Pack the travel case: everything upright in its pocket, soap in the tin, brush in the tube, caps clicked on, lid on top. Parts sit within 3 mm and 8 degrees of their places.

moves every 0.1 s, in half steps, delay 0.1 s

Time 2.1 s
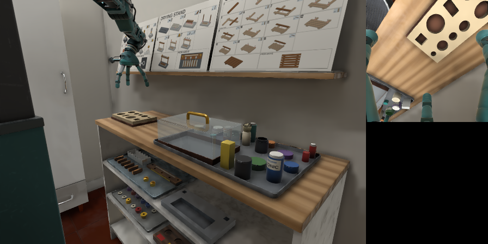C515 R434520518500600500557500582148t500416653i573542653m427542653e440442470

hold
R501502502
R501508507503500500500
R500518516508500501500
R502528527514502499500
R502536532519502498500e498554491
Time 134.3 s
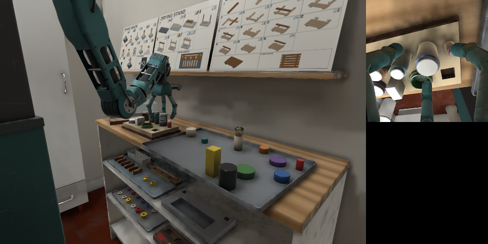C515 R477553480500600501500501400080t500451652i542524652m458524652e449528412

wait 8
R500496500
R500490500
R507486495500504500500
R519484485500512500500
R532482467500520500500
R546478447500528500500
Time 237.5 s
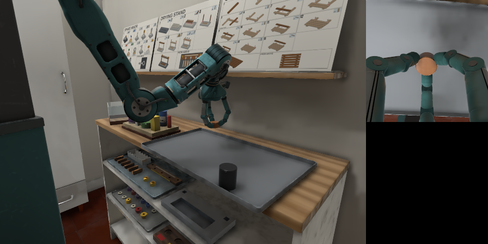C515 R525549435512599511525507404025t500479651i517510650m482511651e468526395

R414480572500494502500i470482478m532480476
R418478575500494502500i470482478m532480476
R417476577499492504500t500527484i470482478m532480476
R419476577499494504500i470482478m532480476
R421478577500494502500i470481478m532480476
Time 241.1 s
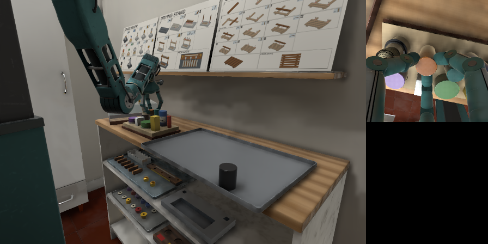C515 R462550497505599513542510410025t500479650i517510651m482511650e447525418

R500494502i470481479m531478476
R498492500i470481479m531478476
Ri470481479m531478476
Ri470481479m531478476
Ri470481479m531478476
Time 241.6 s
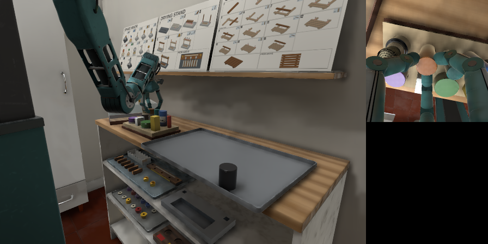C515 R462549497505599513541510409025t500479650i517510651m482511651e447525419

Ri470481479m531478476
R500502502t500514493i484489491m517487490
R500504500t500499500i499500500m501500500
R500504500i501500500m499500500
Rt500499500i501501500m499501500
Rt500499500i501501500m499501500
Rt500498500i502501500m499501500
Rt500490500i510506500m492505500
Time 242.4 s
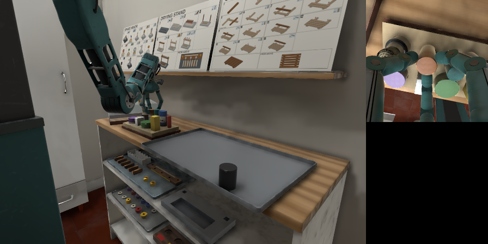C515 R462550497505599513541510410031t500476651i520511651m479512651e447525419

Rt500490501i510506501m491505501
Rt500493501
Rt500497501
R500496500
R500486500
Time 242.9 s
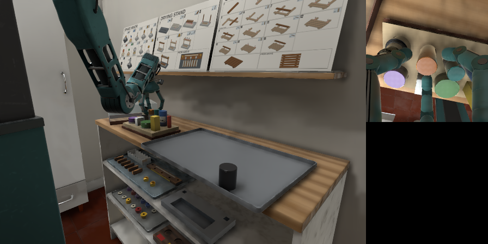C515 R462550497505599513541510410052t500466652i530517652m471517652e447525419

R507476497
R520468491498504498500
R536460480498508498500
R551448466498512500500
R558450449498514500500
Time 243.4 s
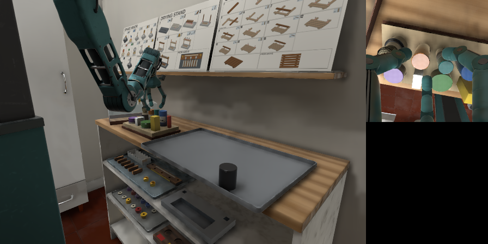C515 R467542494506599512538509408052t500466652i530517652m470517652e450524421

R559460433498518502500
R557476421498522502500
R554488410498526502500
R550498401498526502500
R549504397500528502500
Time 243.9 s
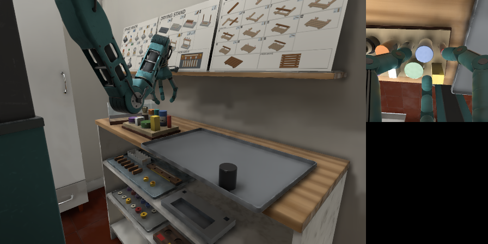C515 R482534475507599510520509402052t500466652i530517652m470517652e455526412

R547510397499528504500
R545514396497528504500
R542516398497526504500
R542518398498526502500
R542518398498526502500
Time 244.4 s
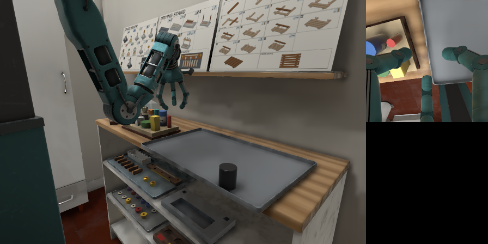C515 R493537448506599509496509401052t500466652i530517652m470517652e453530397

R543518396498528502500
R543518396498528502500
R542520398496526501500
R542520398496524501500
R542520398498524502500
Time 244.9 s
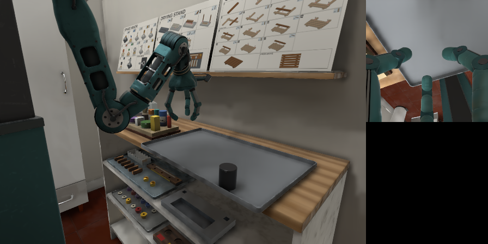C515 R504542421506600506472508404052t500466652i530517652m470517652e450532388

R543518396498526502500
R542518398497524504500
R542518398495524503500
R543518396495522503500
R541518396496522501500
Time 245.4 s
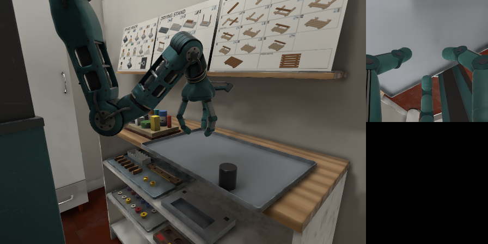C515 R515547394504600504452506413052t500466652i530517652m470517652e454531382

R541518396495520503500
R538518399495518503500
R535520405495516503500
R530520420495514503500
R523514439495510503500
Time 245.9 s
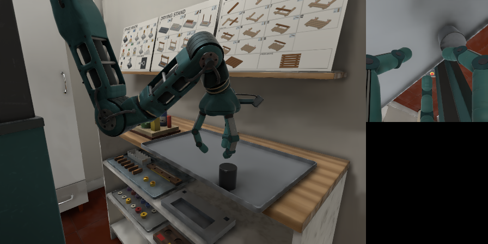C515 R524552368501600501438502422052t500466652i530517652m470517652e461528374

R513508464498506502500
hold
hold
hold
hold
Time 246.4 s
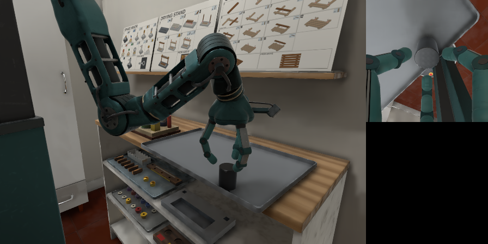C515 R527553361500600500435500424052t500466652i530517652m470517652e463528372

R502514500
R502528498
R500530500
R498522500498500500500
R498512502
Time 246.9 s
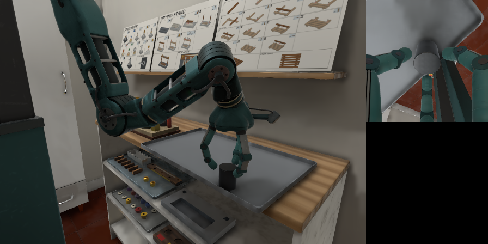C515 R527558361500600500435500424052t500466652i530517652m470517652e461528373

hold
hold
hold
R500502500t500505500i495497500m505497500
R500504500t500510500i491495500m509495500
R500504500t500507498i490494497m510494497
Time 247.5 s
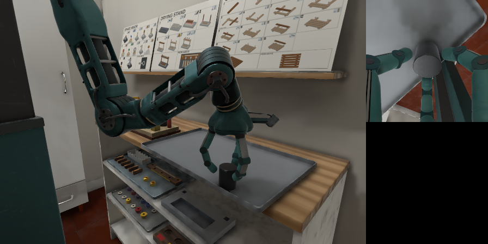C515 R527559361500600499435499424044t500470652i526515652m474515652e460529373

Rt500501500i499499500m501499500
Rt500507498i491495497m509495497
Rt500519493i478487489m522487489
Rt500529486i466480478m534480478
R500498502t500529485i464479476m535480476
R496488513t500528486i466480478m533481478
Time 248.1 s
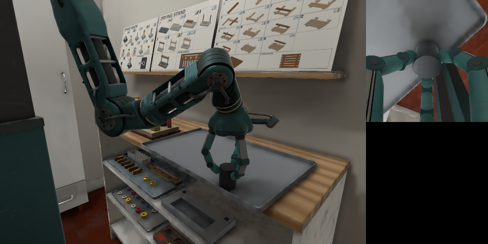C515 R527560361500600499435499424036t500474652i523513652m478513652e460529373

R491474529500498498500t500526487i467481479m531482480
R483456552503498496500t500525487i468481480
R475446571503498496500t500525488i469482481m530483481
R471446584503496494500t500524488i470482481m529483482
R468450592503494494500
